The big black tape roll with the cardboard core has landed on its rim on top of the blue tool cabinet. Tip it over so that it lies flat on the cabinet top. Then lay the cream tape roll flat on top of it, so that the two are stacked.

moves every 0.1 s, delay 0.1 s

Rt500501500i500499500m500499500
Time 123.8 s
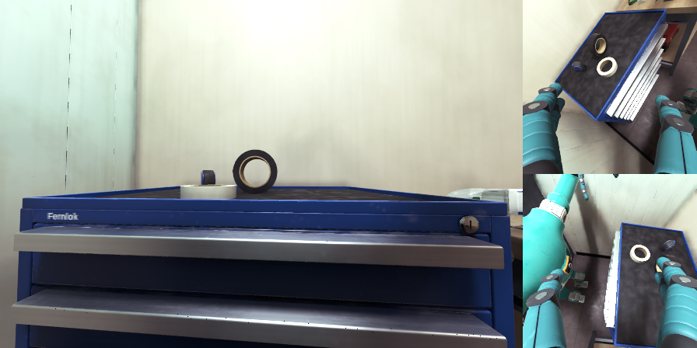C499 R532428292425566504495488599126t500425646i512574647m488574647e614451272 L432444282547565560544542421126t500575645i512426647m488426647e359463235

R499502502500502500500t500509500i500491500m500491500
R498505506500505500500t500512500i500488500m500488500
R496510510500508501500t500511500i500489500m500489500
R494515514500512502500t500508499i500490499m500490499
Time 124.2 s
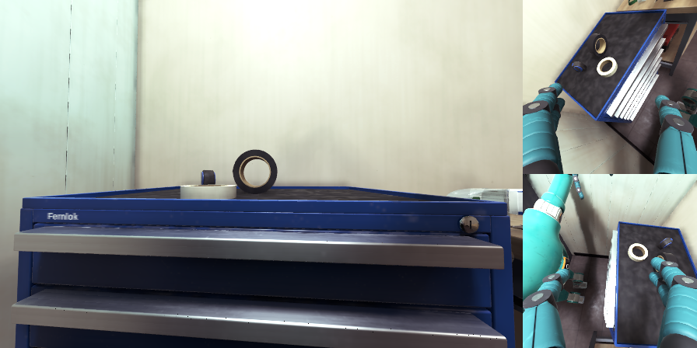C499 R532430294425566508500488599112t500435646i512564647m488564647e614452272 L432444282547565560544542421126t500575645i512426647m488426647e359463235

R492518518500515502500t500507500i500489500m500489500
R490519520500517502500t500506500i500489500m500489500
R488520520500518502500t500506500i500488500m500488500
R488521520500518502500t500507500i500489500m500489500
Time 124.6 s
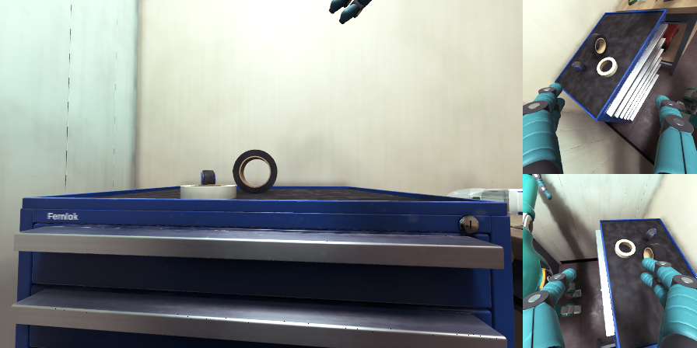C499 R528438303428564526524489596091t500443646i512551647m488551647e617454269 L432444282547565560544542421126t500575645i512426647m488426647e359463235

R488521519500518502500t500508500i500489500m500489500
R488520519499518502500t500508500i500488500m500488500
R488520519500518502500t500508500i500488500m500488500
R487520520500518502500t500509500i500488500m500488500
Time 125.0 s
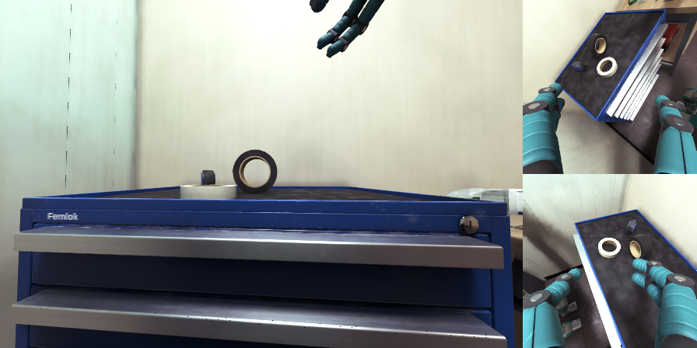C499 R523447312436563544550490586069t500452646i512538647m488538647e618455269 L432444282547565560544542421126t500575645i512426647m488426647e359463235

R487520519500518502500t500509500i500495500m500495500
R487520519500518502500t500510500i500495500m500495500
R487520519500518502500t500512500
R487520520499518501500t500503499i500496499m500496499
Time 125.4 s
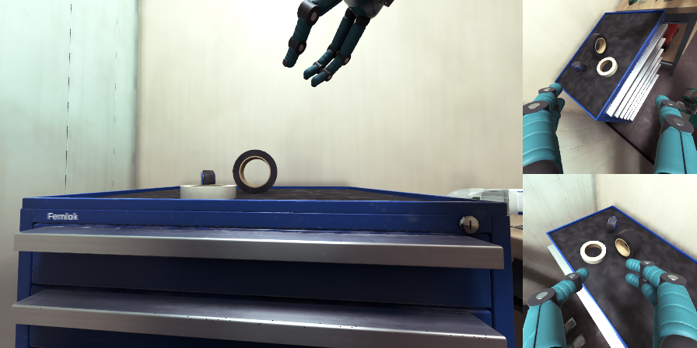C499 R517456321448561560571492569050t500463646i512530647m488530647e614454273 L432444282547565560544542421126t500575645i512426647m488426647e359463235

R487520520500518502500t500512497i500489497m500489497
R487520520500518502500t500503499i500498499m500498499
R487520519500518502500t500511498i500494499m500494499
R487520520500518502500t500499501i500505501m500505501
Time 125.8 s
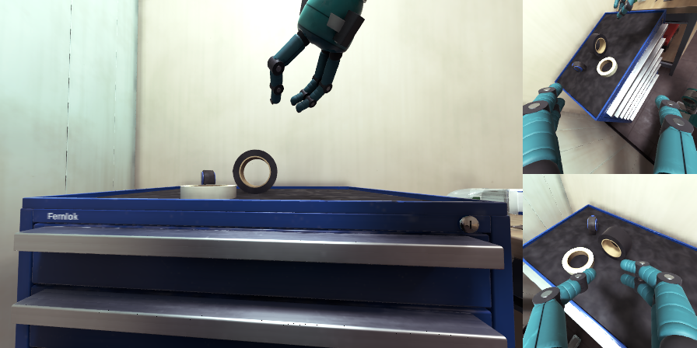C499 R512465330465560572588494548034t500472644i512523645m488523645e604454282 L432444282547565560544542421126t500575645i512426647m488426647e359463235

R488520520500518502500e471501518
R489520521500518502500i500505501m500505501e470500516
R489520521500518502500e469504516
R489520521500518501500
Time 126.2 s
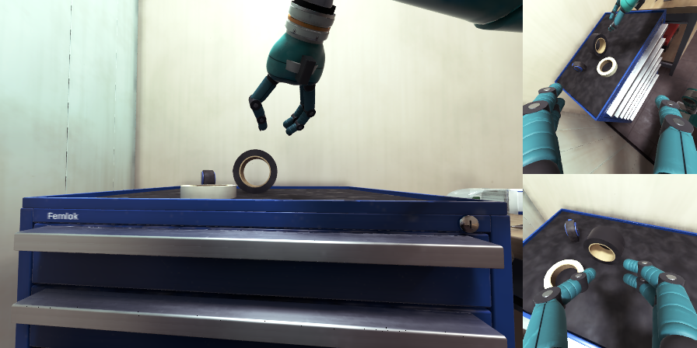C499 R507474340484560579598497522039t500471645i512527646m488527646e591455290 L432444282547565560544542421126t500575645i512426647m488426647e359463235

R491519521500517501500
R493518520500516502500
R496514516500513502500
R498510512500509501500
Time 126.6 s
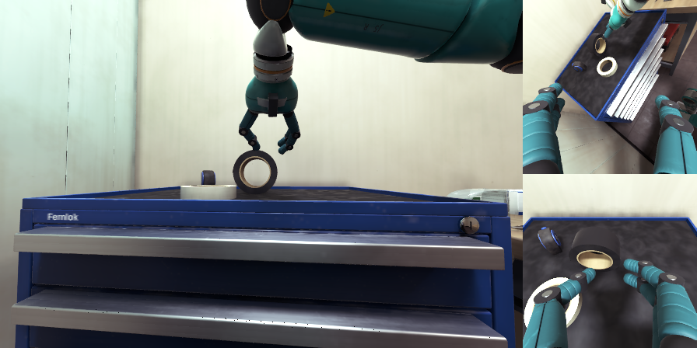C499 R504482349503560580600500497039t500471645i512527646m488527646e577458296 L432444282547565560544542421126t500575645i512426647m488426647e359463235

R500505507500505500500
hold
R500500500
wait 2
R502503503
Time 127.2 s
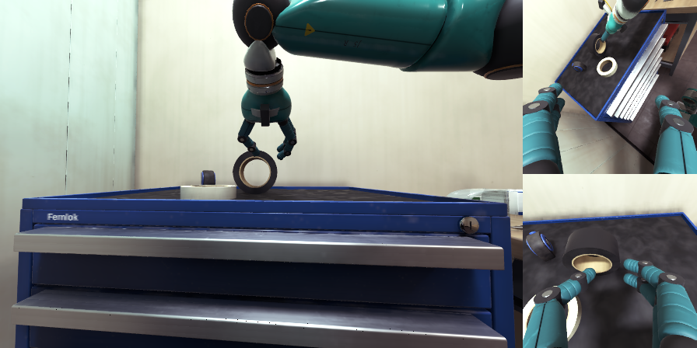C499 R504484351508560580600500490039t500471645i512527646m488527646e573459297 L432444282547565560544542421126t500575645i512426647m488426647e359463235

R506506507
R508511514
R507515521
R505517522499499500500t500504500i500496500m500496500
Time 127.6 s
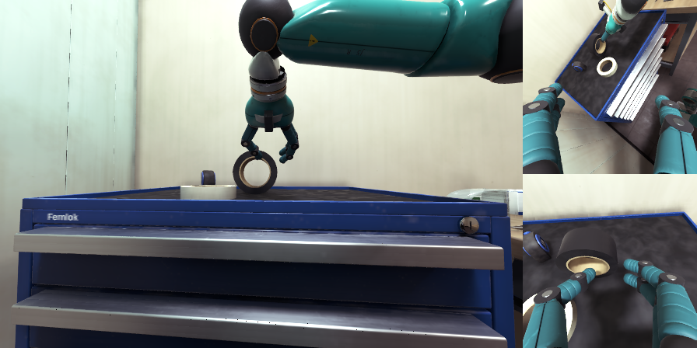C499 R506487354508560580600500490039t500471645i512527646m488527646e575461297 L432444282547565560544542421126t500575645i512426647m488426647e359463235

R502514519
R501511515t500504500i500496500m500496500
R501509511t500504500i500496500m500496500
R501505507t500504500i500496500m500496500
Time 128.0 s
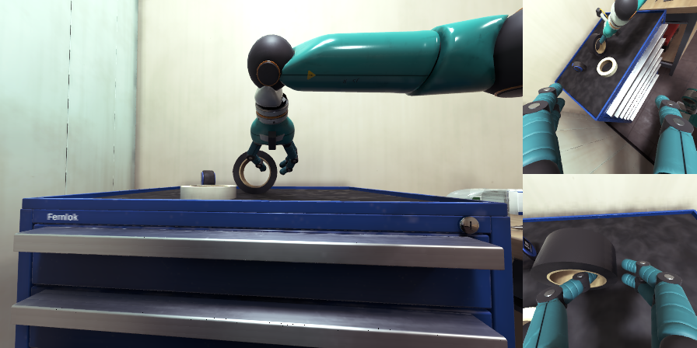C499 R508493363508561579600500491032t500475645i512524646m488524646e575465298 L432444282547565560544542421126t500575645i512426647m488426647e359464235

R500502503t500504500i500496500m500496500
Rt500506498i500495499m500495499
Rt500501500i500499500m500499500
Rt500506499i500495499m500495499
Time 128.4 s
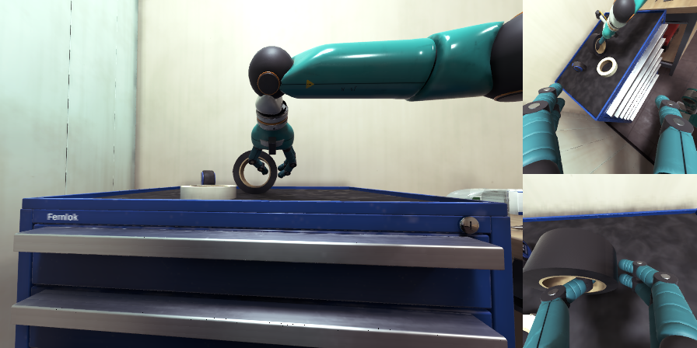C499 R508495365507561579600500491023t500479645i512520646m488520646e575466298 L432444282547565560544542421126t500575645i512426647m488426647e359463235

R501500501t500502502i500497501m500497501
R501501502t500502501i500497501m500497501
Rt500503501i500497501m500497501
Rt500505500i500495500m500495500
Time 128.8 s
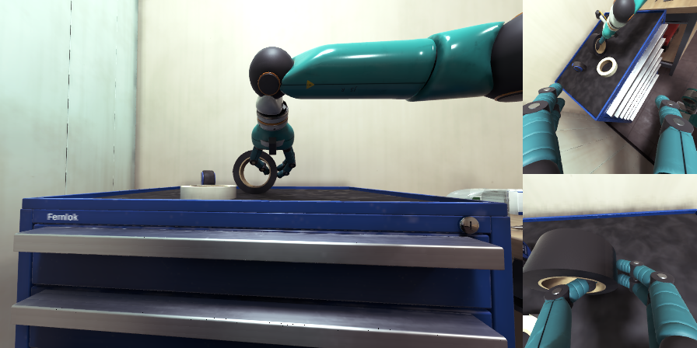C499 R508495365507561579600500491016t500483645i512516646m488516647e575466298 L432444282547565560544542421126t500575645i512426647m488426647e359463235

Ri500495500m500494500
Rt500507497i500494498m500494498
Rt500517492i500486494m500486494
Rt500527484i500479489m500479489
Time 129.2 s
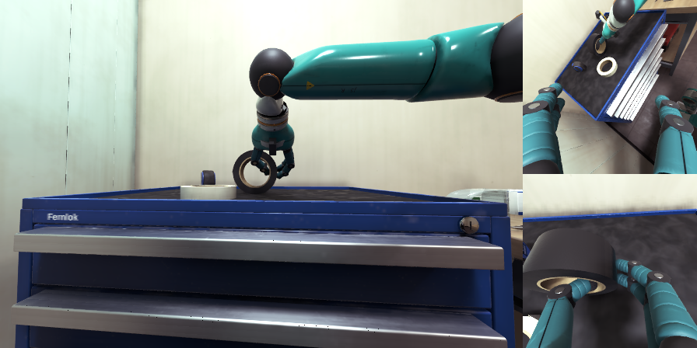C499 R508495365507561579600500491013t500484646i512514647m488514648e575466298 L432444282547565560544542421126t500575645i512426647m488426647e359463235

Rt500528484i500478489m500478489
R500500500t500528484i500478489m500477489
R499499500499501501500
R499498499498503503500
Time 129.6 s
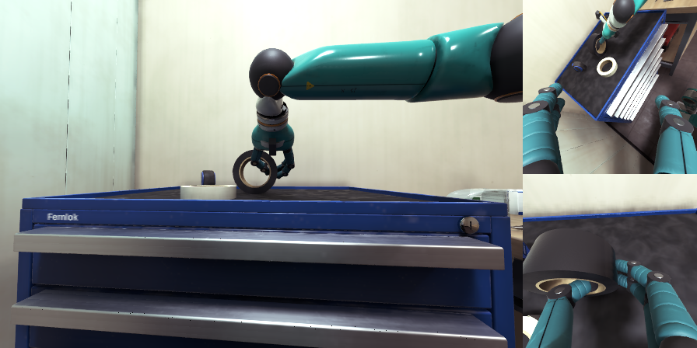C499 R508495365508561579600499491010t500486645i512513646m488513646e575466298 L432444282547565560544542421126t500575645i512426647m488426647e359464235

R500496498495505506500
R500496498493507508500
R500497497491509510500
R500498497490510511500
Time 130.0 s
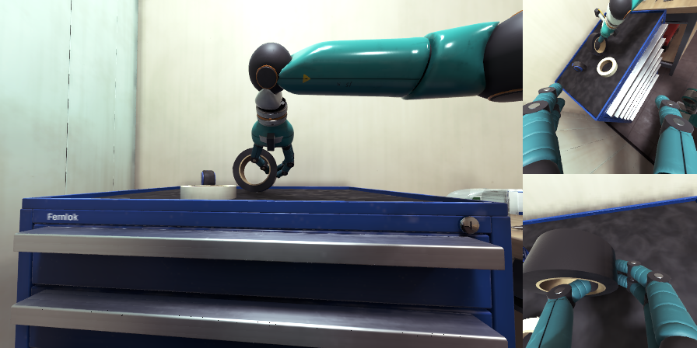C499 R508494365508567574598506483010t500486645i512513646m488513646e573466298 L432444282547565560544542421126t500575645i512426647m488426647e359463235

R501498497490510511500
R502499496490510512500
R502500496490510512500
R503500496490510511500
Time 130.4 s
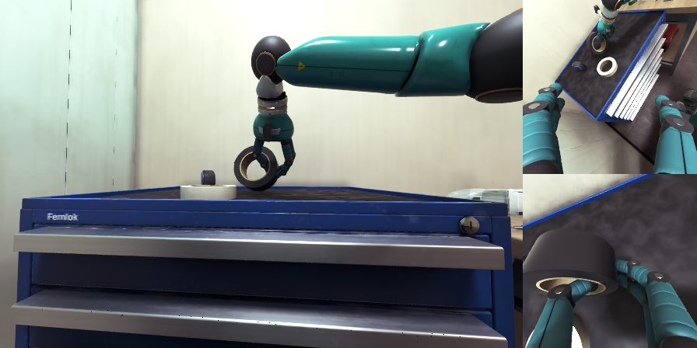C499 R508494363506578562592519467010t500486645i512513646m488513646e571466299 L432444282547565560544542421126t500575645i512426647m488426647e359463235

R503500497490510511500
R503500497490511511500
R503501497490511511500
R503501496490510512500
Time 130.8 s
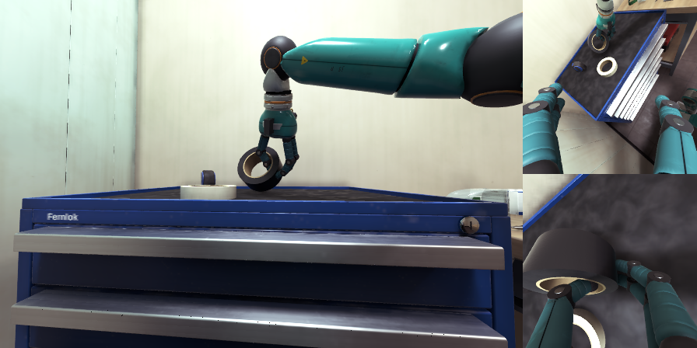C499 R510495361501588548582527449010t500486645i512513646m488513646e571467299 L432444282547565560544542421126t500575645i512426647m488426647e359463235

R503501496490510512500
R504500497490510511500
R503501498490510511500
R503501498490510511500
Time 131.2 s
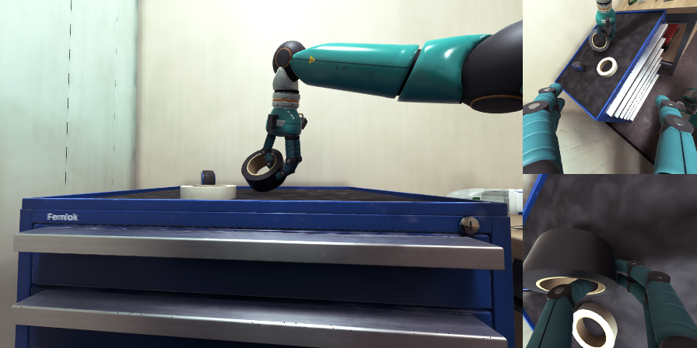C499 R511496359492594534567531433010t500486645i512513646m488513646e572469299 L432444282547565560544542421126t500575645i512426647m488426647e359463235

R503502497490510511500
R503502497490510512500
R503502498490510512500
R503502498490510511500
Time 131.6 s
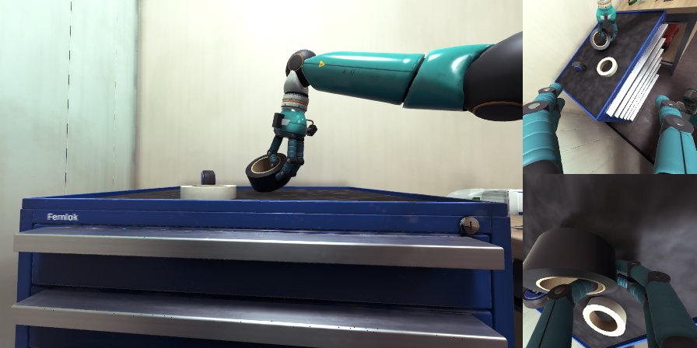C499 R512497358479596521550529419010t500486645i512513646m488513646e573472299 L432444282547565560544542421126t500575645i512426647m488426647e359464235

R502503498490510511500
R502502498490510511500
R502503499490510511500
R501503499490510512500
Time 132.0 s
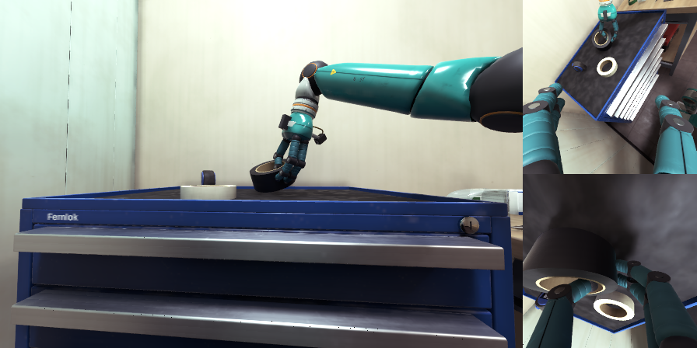C499 R512498356466593511532522408010t500486645i512513646m488513646e575475298 L432444282547565560544542421126t500575645i512426647m488426647e359464235

R500504499490510512500
R500504499490510511500
R500505500490510510500
R499505500491509510500
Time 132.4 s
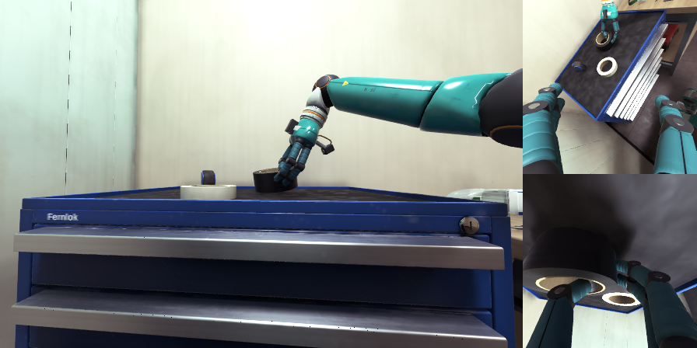C499 R512500356451587503514511402010t500486645i512513646m488513646e577480298 L432444282547565560544542421126t500575645i512426647m488426647e359464235

R499504500493507509500
R499502500495506506500
R500501500497504503500
hold
